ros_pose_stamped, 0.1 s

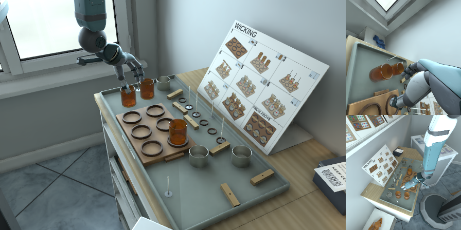R 410 305 116, 28 -11 -96, 48 88 4, 66, tips 15 6 124, 21 87 125, 4 87 125. Camera 426 -598 627, 11 81 -58, 99 -13 0
pose: {position: {x: 0.4103, y: 0.3046, z: 0.1162}, orientation: {x: 0.247, y: 0.957, z: -0.017, w: 0.148}}
gripper: {position: 0.0660}
thumb: {thumb_x: 0.0149, thumb_y: 0.0063, thumb_z: 0.1244}
index: {index_x: 0.0213, index_y: 0.0874, index_z: 0.1254}
middle: {middle_x: 0.0038, middle_y: 0.0871, middle_z: 0.1254}

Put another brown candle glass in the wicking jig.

pose: {position: {x: 0.3900, y: 0.3377, z: 0.1065}, orientation: {x: 0.188, y: 0.968, z: -0.013, w: 0.167}}
thumb: {thumb_x: 0.0150, thumb_y: 0.0066, thumb_z: 0.1244}
index: {index_x: 0.0213, index_y: 0.0872, index_z: 0.1254}
middle: {middle_x: 0.0039, middle_y: 0.0879, middle_z: 0.1254}
